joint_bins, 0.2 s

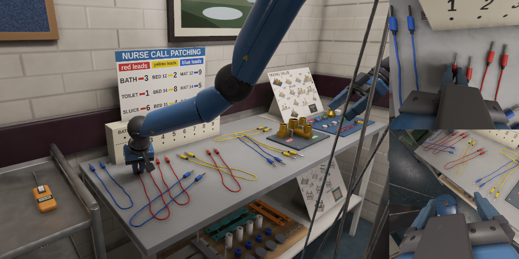R joints -24 -17 128 40 -94 -62, 284 34 1041, -6 68 -73, 100 9 0, 94. L joints 78 18 50 27 -51 -62, 263 686 798, 42 24 -88, 50 -87 0, 13. Torso joints 817. Base. Camera -560 358 1269, 93 14 -35, 15 -99 0

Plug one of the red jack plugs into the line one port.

128 128 128 128 128 128 255 128 128 128 128 128 128 0 128 128 128 128
